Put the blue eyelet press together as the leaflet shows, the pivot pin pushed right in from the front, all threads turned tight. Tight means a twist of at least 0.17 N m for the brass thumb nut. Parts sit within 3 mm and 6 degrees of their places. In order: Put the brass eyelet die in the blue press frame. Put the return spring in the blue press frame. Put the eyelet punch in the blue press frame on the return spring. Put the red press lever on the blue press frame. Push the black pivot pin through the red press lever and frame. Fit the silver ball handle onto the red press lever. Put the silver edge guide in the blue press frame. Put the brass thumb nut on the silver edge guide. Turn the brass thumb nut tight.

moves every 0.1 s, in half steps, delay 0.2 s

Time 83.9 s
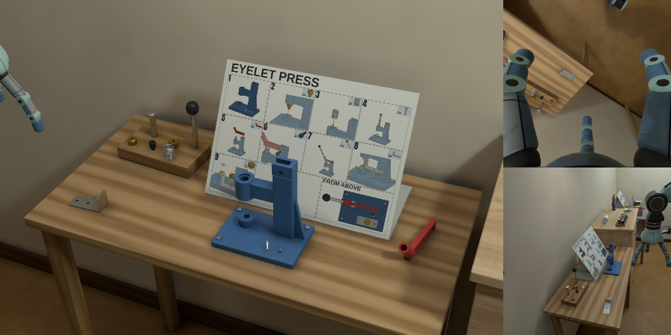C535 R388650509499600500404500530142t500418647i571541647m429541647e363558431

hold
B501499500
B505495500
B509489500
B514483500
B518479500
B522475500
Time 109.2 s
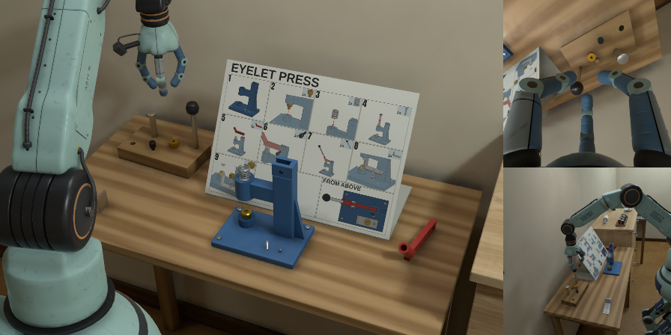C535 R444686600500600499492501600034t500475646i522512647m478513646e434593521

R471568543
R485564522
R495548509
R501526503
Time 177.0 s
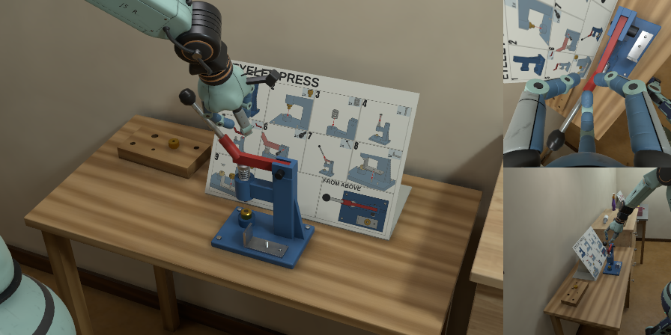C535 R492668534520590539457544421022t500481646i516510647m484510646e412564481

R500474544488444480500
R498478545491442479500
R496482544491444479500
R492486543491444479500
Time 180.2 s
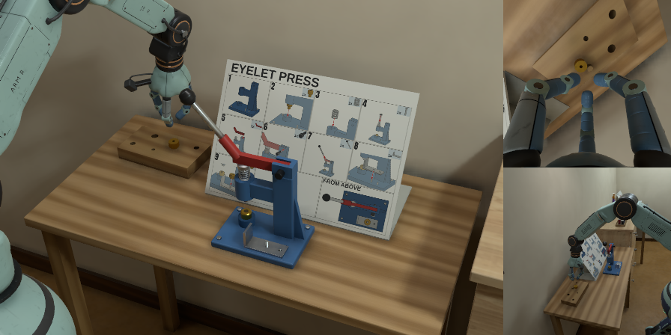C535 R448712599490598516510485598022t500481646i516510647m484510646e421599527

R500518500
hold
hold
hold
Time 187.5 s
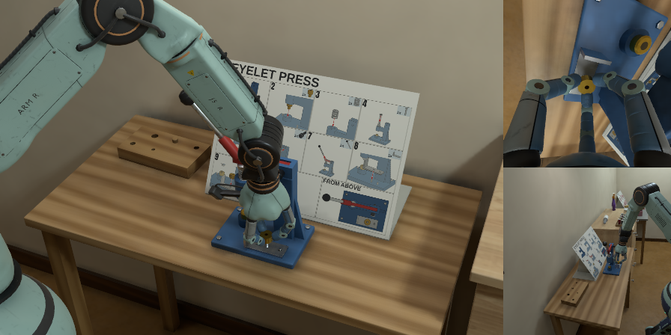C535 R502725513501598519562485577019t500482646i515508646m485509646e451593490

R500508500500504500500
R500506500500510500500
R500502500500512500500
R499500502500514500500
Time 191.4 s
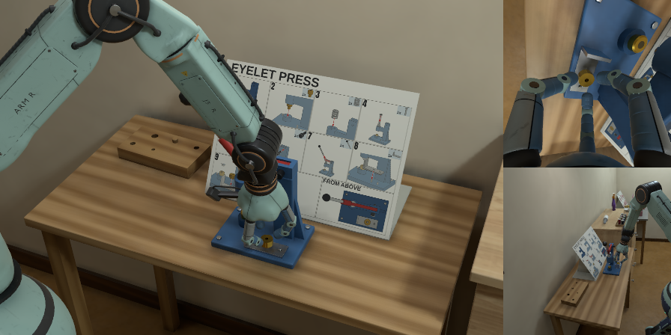C535 R502722512503597524560479577030t500477646i520511646m481511646e450590487

R496494500520498481500t500504500i496498500m504498500
R497494501520498481500t500503500i496498500m504498500
R499494502518498485500i496498500m504498500
Rt500499500i499500500m500499500
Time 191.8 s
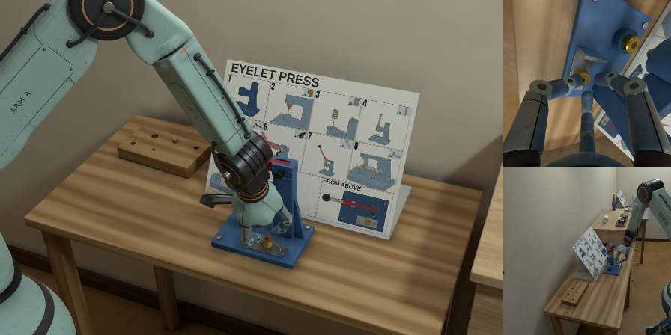C535 R501721512515592537555461574019t500484646i516509646m484509646e449587484

R500500500504500498500t500503499i495497498m504497498
R500500500501500498500t500501500i498499500m502499500
Rt500504499i495497498m504498498
Rt500506497i492495496m508496496
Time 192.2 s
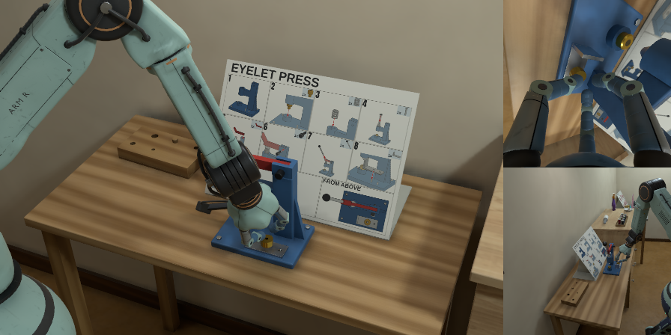C535 R501720513519588543552454571013t500486646i513508646m487507646e449587483

R500502500t500499500i501500500m499500500
R500508500t500497501i503501502m498501502
R501512498500502500500i505503503
R503512499
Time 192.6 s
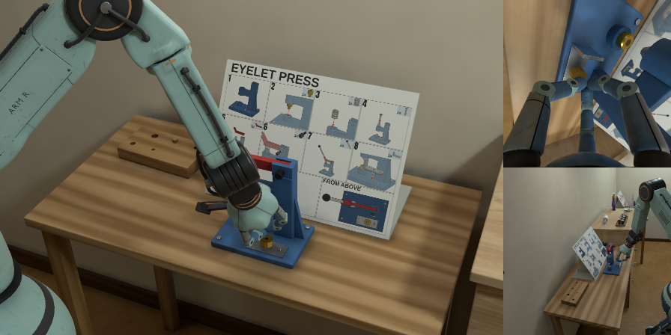C535 R501720513520588543552453571004t500489645i508505644m491505644e449588483

R499510502
R493508508
R489506515t500499501
R495504520t500497502
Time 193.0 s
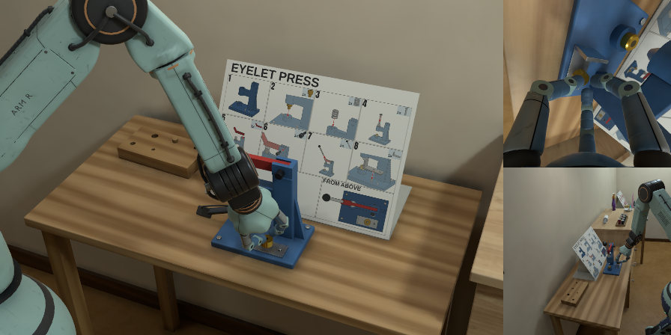C535 R501723513520588543553453571010t500488645i512507646m488507646e450589484

R504504521t500496503
R514504515t500495503
R521504507t500495503
R523506497t500495503
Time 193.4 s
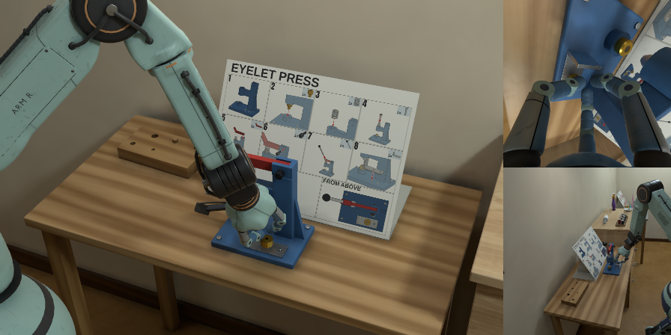C535 R501723516520588543553454571010t500489645i512507647m488507646e450589486

R519506488t500494503
R508506482
R496504479t500492503
R486504485t500491504
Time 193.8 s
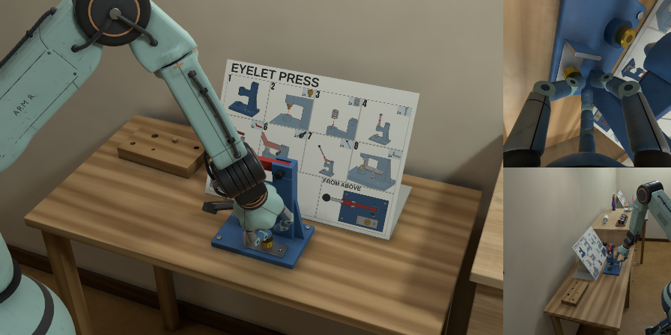C535 R504723515520588543553454571009t500489645i512507647m488507646e452590484

R479504493t500490504
R483504497t500490504
Rt500489504
Rt500489504
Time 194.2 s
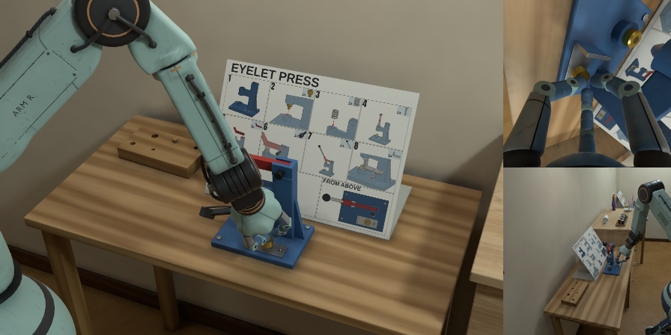C535 R502723512520588543553453571009t500489645i512507647m488507646e451589483

Rt500488504
R497506501t500488505
R492508507t500487505
R487512515t500487505
R492512523t500486505
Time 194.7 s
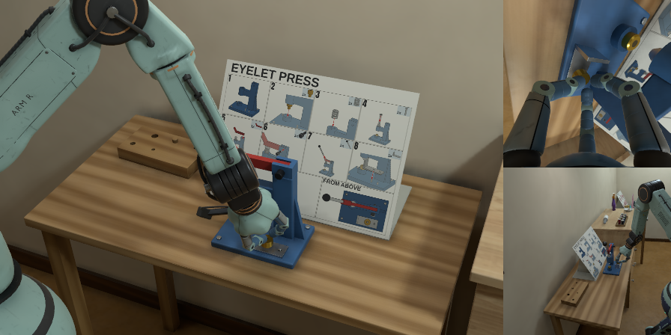C535 R502723512521588543553453571010t500489645i512507647m488507646e451589484

R503512527
R513514521t500485506
R521514512t500485506
R524514498
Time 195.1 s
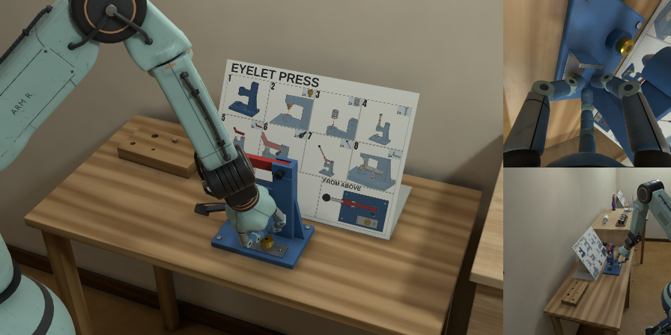C535 R501723516521588542553453571010t500488645i512507647m488507646e450590486

R521514487t500484506
R509514480t500483507
R497514477
R485512482
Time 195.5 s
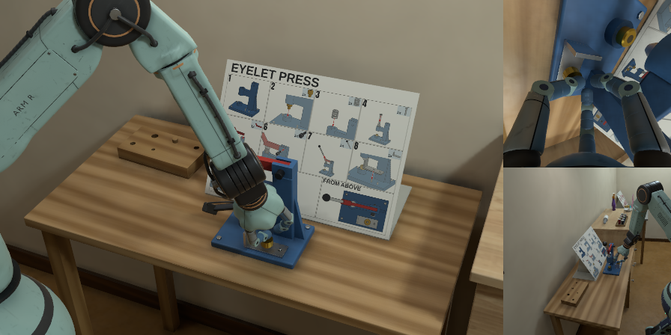C535 R505723515520588543553453571010t500489645i512507647m488507646e452591484

R476512493t500480507
R474512509t500479508
R478514519t500478508
R489514528
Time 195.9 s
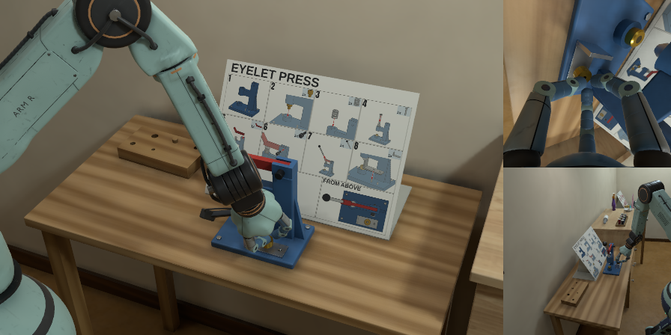C535 R502724512521588543553453571009t500490644i512507647m488507646e451589484

R504516530
R515516522t500478507
R524516511
R525516500
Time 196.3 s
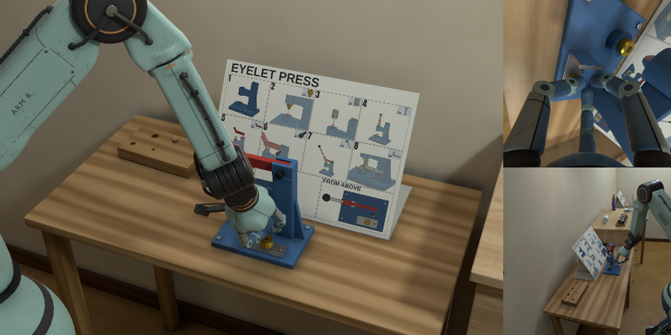C535 R501723516521588542553453571010t500489645i512507647m488507646e450590486

R523516488t500480507
R512516479
R498514476
R485514482
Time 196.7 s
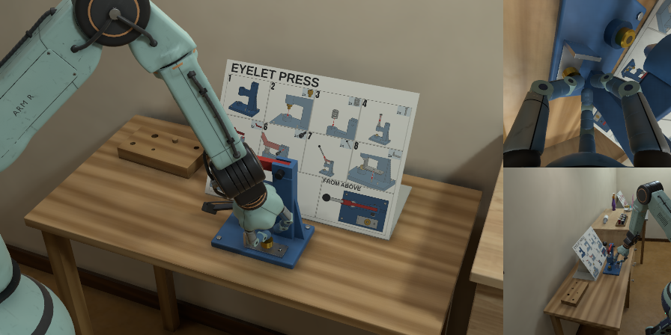C535 R505723515520588543553454571011t500487645i512507647m488507646e452591484

R476512493
R475512507
R478514519
R491514527
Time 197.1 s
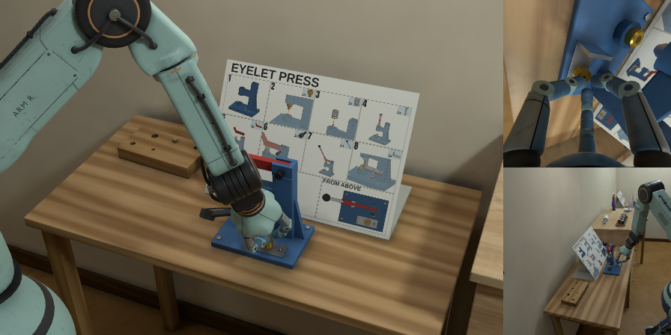C535 R502723512521588543553453571010t500488645i512507647m488507646e451589484

R505516528
R516516521
R524516511
R524516498
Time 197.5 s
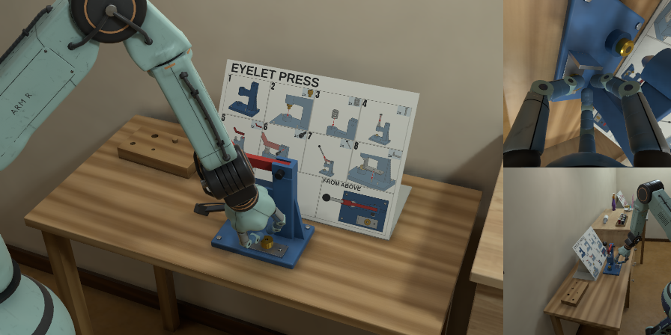C535 R501723516521588542553453571011t500487645i512507647m488507646e450590486

R522514485
R510514478t500481507
R498514476
R485514482
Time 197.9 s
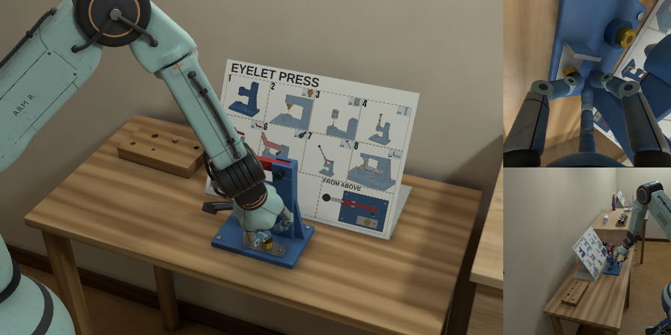C535 R505723515520588543553453571011t500487645i512507647m488507646e452591484

R475514491
R474512506
R478514519
R490514529t500479507
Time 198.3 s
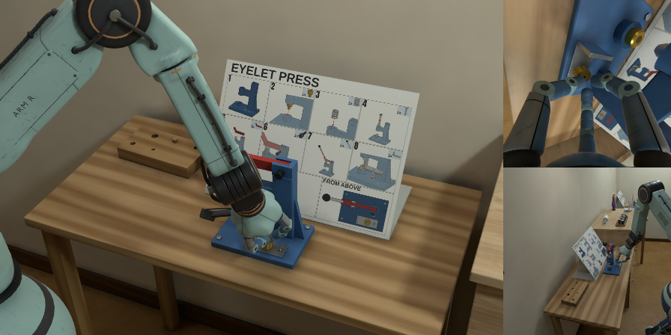C535 R502724512521588543553453571010t500489645i512507647m488507646e451589483

R505516528
R516516521
R524516511
R524516498
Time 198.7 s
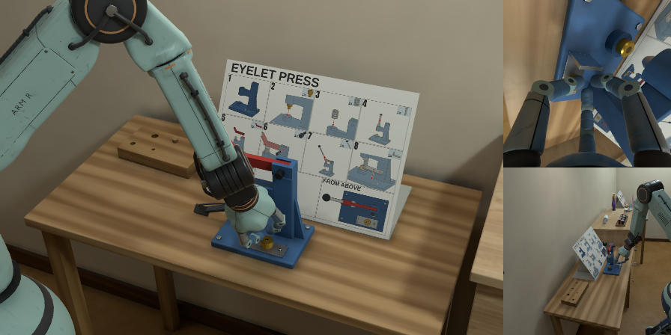C535 R501723516521588542553453571011t500487646i512507647m488507646e450590486

R522516485
R510514478
R498514476t500481507
R485514482
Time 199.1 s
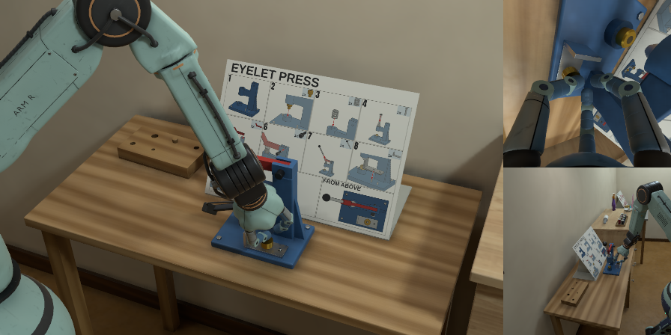C535 R505723515520588543553453571011t500487646i512507647m488507646e452591484

R475514491t500480507
R474512506
R478512519
R490514529t500479507
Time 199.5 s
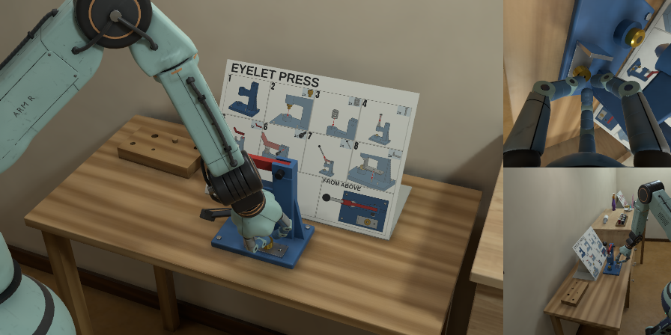C535 R502724512521588543553453571010t500489645i512507647m488507646e451590484

R505516528
R516516521
R524516511t500481506
R526516499
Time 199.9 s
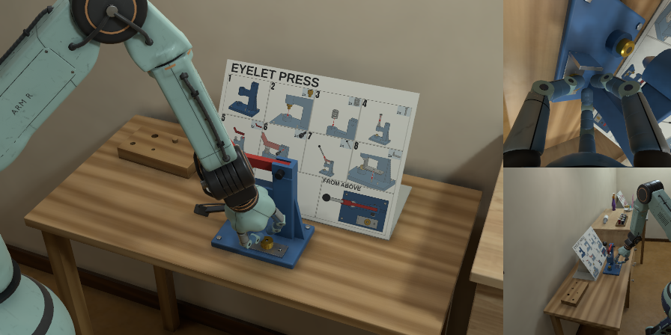C535 R501723516521588542553453571011t500487646i512507647m488507646e450590486

R528516486
R521516475t500483506
R504514472t500484506
R494512474
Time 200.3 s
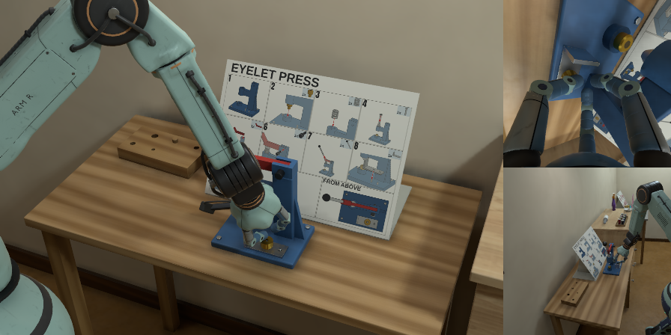C535 R503724516519588543553454571011t500487646i512507647m488507646e452591485

R480512486
R476512502t500480507
R477512517
R490512526t500479507
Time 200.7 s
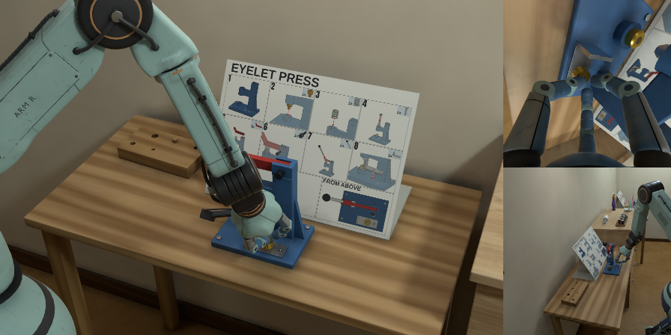C535 R502724512521588543553453571009t500490645i512507647m488507646e451590484

R502514529
R515516522
R523518516
R529518502
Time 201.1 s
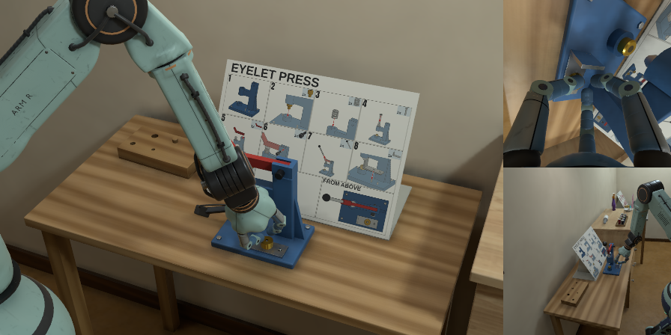C535 R501723515521588542553454571012t500486646i512507647m488507646e450590486

R526518490t500485506
R516516479
R506514473t500484507
R496512475
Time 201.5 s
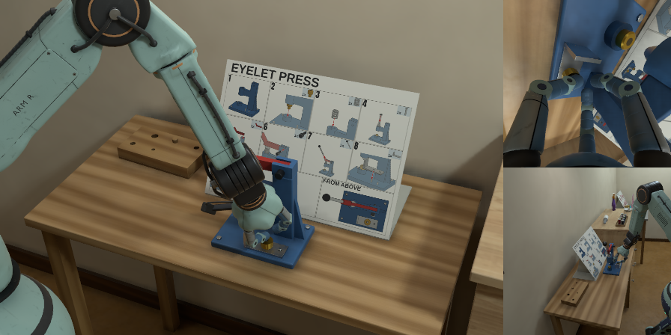C535 R503724516519588543553454571011t500487645i512507647m488507646e452591485

R483510481
R483510493
Rt500479507
hold
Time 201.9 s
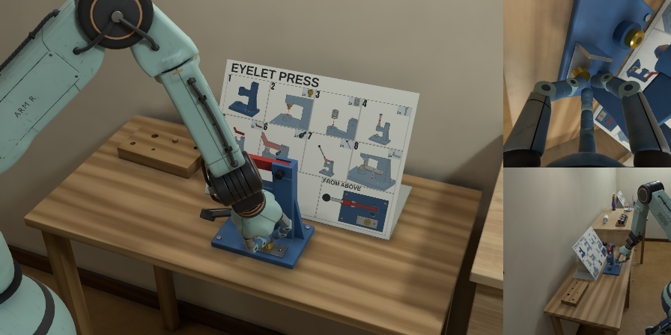C535 R502724512520588543553453571009t500490645i512507647m488507646e452590483

Rt500478507
R494508499t500472506i504503500m495503500
R494498499498500503500t500466505i508504500m492505500
R494490499496500507500t500465505i507504500
R497494498488500514500t500474503
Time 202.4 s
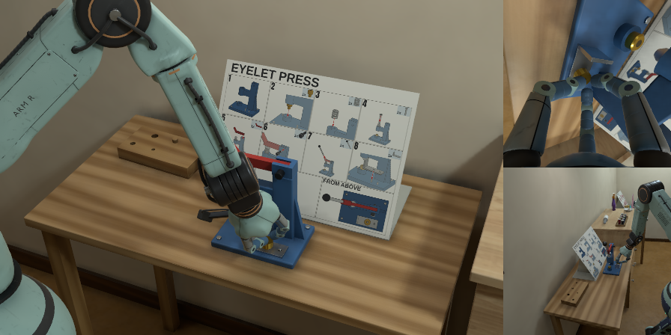C535 R502724512521588543553453571014t500487645i514508646m486508646e451589483

R500496500481498517500t500509498
R501500498478498519500t500519497
R502502497477500521500t500518497
R505502503482502515500
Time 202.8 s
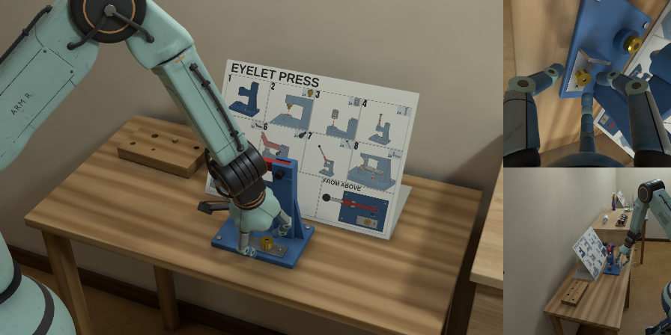C535 R501722512511593534556466576039t500463649i519511647m480512646e450589485

R507504508490500510500
R505504507494500506500
Rt500501500
hold
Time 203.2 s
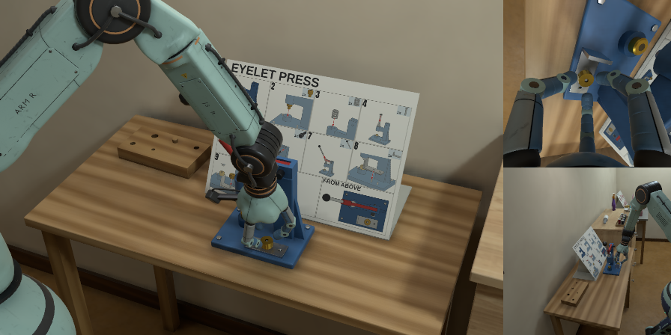C535 R502723512501597524559480578030t500476647i520511647m480512646e451591488

hold
R499510502498500499500
R501522503494500499500
R501524503494500499500
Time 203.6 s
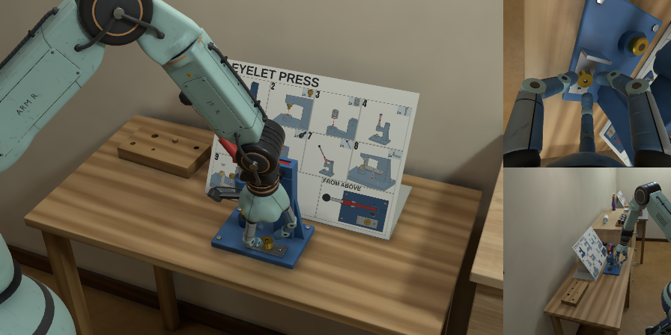C535 R502723512501597523559481578030t500477647i520511647m480512646e451592488

R502518501496500500500
R500510500
R500504500
hold
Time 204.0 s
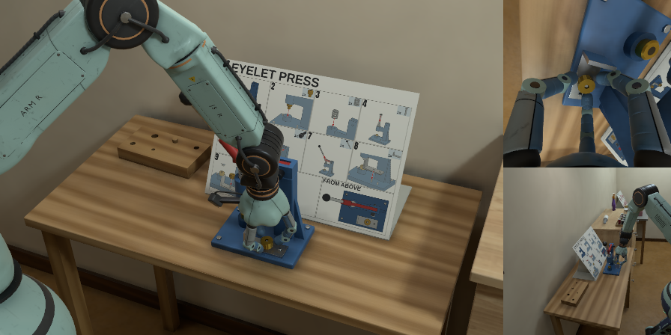C535 R502728513501598519559484579030t500477647i520511647m480512646e453594490

hold
Rt500505500i496497500m504498500
hold
Rt500505500i496497500m504498500
Rt500503500i495498500m504497500
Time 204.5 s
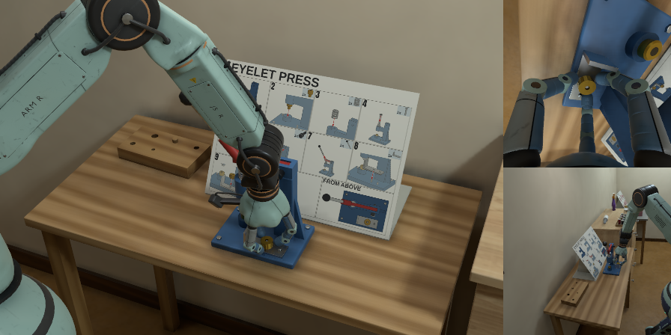C535 R502728513501598519559484579024t500480647i517510647m482511646e453594490

Rt500500499i495498500m500499500
Rt500503498i497498498m503498498
Rt500509496i490494494m510494494
Rt500515494i484491490m517490491
R500500500500504500500t500511496i487493493m514492493
R501500498501510498500
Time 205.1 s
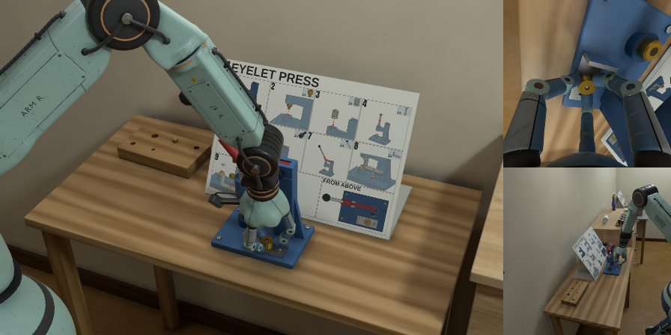C535 R502728513501598519559484579019t500482646i514508646m484509646e453594490

R501500498501514498500
R500500500500514500500
R500500500500514500500t500511495i485493492m514490492
R500500500500514500500t500510496i486494493m512491494
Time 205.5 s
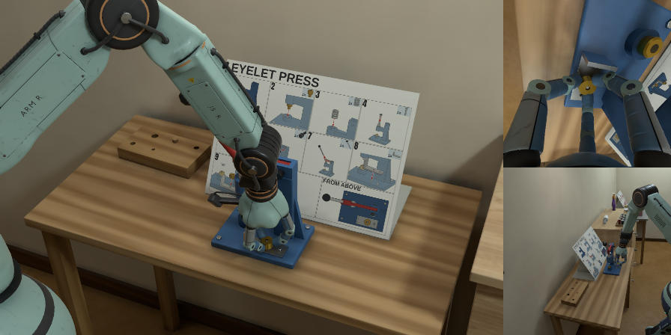C535 R502728513503598519565483574018t500483646i515507646m485510646e452594490

R500500500500514500500i486495493
R500498500500514500500t500511495i483494491m513489492
R500500500500514500500t500512494i481494490m515487490
R500500500500512500500t500514493i479493489m516485489
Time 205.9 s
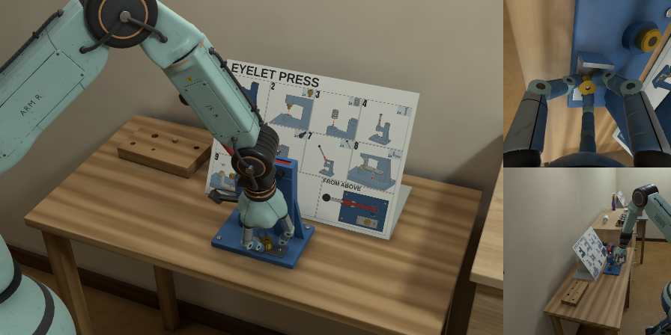C535 R502728513505598519572484567018t500484646i515506646m485511646e452593490

R500498500500512500500i479494489
R500498500500512500500
R500500500500512500500
R500500500500512500500i478496489m515484489
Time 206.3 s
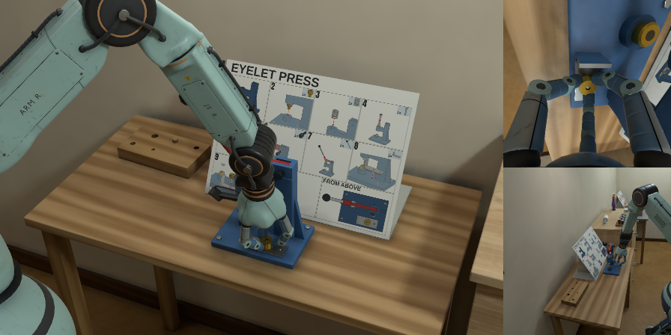C535 R502728513507598518578484561017t500484646i516506646m486511646e451593491

R500498500500510500500
R500498500501510498500
R500500500501510498500
R500500500500508500500i477497489m514482489
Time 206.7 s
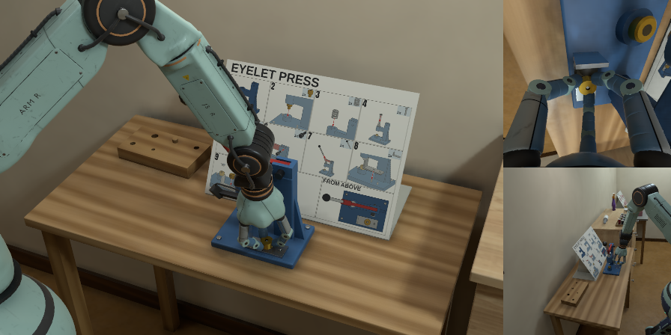C535 R502728513508598517582484555017t500484646i516506646m486511646e451593491

R500498500500508500500
R500498500500508500500
R500500500500508500500t500513494i477498489
R500500500500506500500
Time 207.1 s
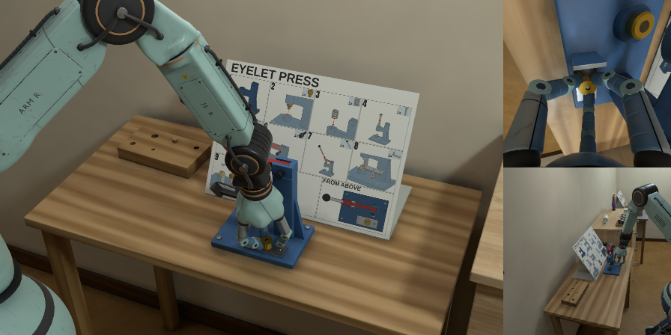C535 R502728513509598517585483550017t500484646i515506646m486511646e450593491

R500498500500506500500i476499489m514481489
hold
hold
R501500498
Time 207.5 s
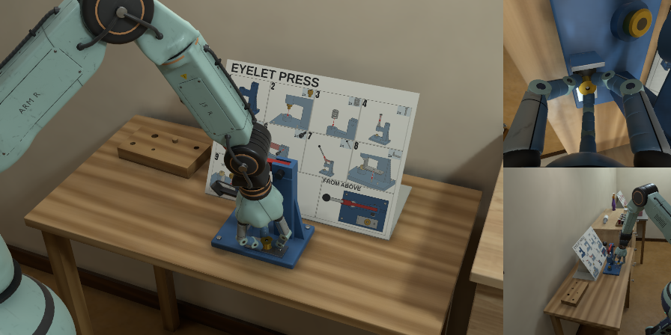C535 R502728513510598516587484547017t500484646i515506646m486511646e450593491

Ri476500488m514480488
hold
hold
R501500498502494501500t500507497i489497495m509491495
R501500498502486501500t500501500i500499500m501500500
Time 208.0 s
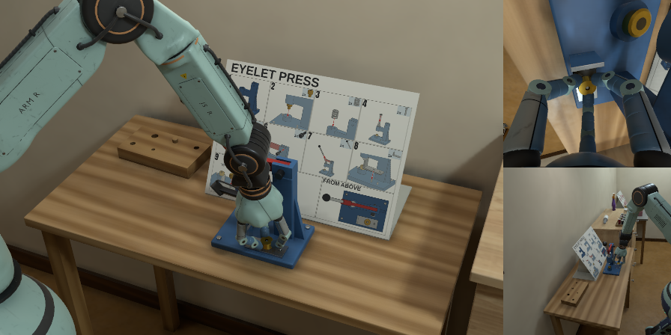C535 R502728513510598516587484547017t500484646i515506646m485511646e450593491

R501500498500482500500t500498500i502501500m498501500
R501500498500482500500t500496500i503502500m496502500
R501500498500482500500t500494500i505504500m495502500
R500500500500480500500t500494500i505505500m495501500
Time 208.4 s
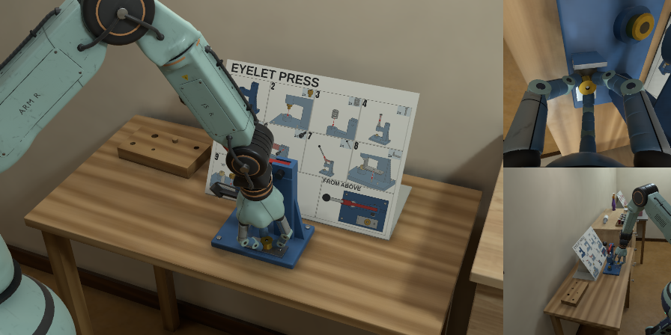C535 R502728513508598518581484556021t500482647i517507647m484512647e451593491

R500500500500480500500t500496500i503504500m497500500
R500500500500478500500i501502500m499499500
R500500500500478500500
R500500500500478500500
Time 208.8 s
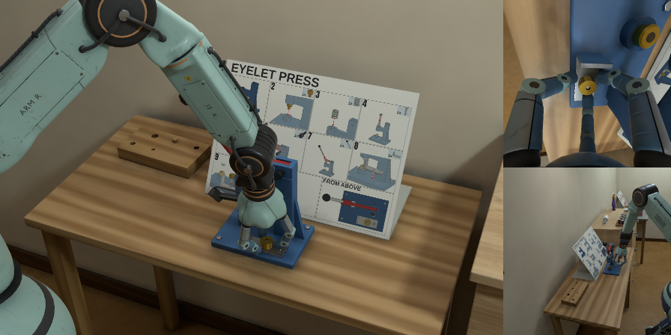C535 R502728513505598519572484567032t500476646i521511647m479513647e452594490

R502500501500480500500
R500500500500486500500
R500500500500492500500
hold
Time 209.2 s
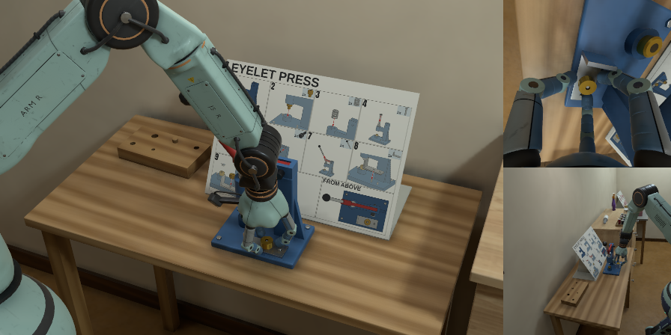C535 R502728513502598519561483578032t500476646i521512647m479512647e452594490

hold
Rt500505500i495498500m504497500
hold
Ri495498500m505497500
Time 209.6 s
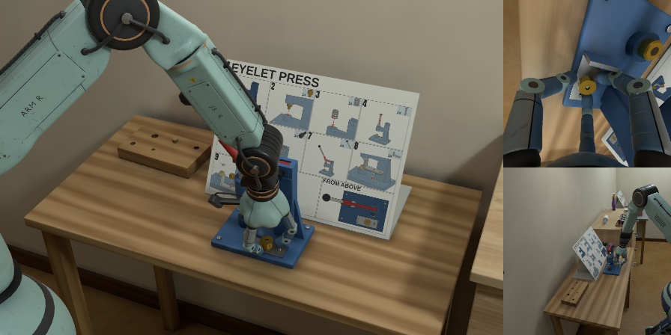C535 R502728513502598519559483579031t500476646i521512647m480512647e453594490

Rt500505500i495497500m505497500
Rt500505500i496497500m501500500
Rt500499500i495497500
Rt500505497i493496496m509495495
Rt500509495i488493492m515491492
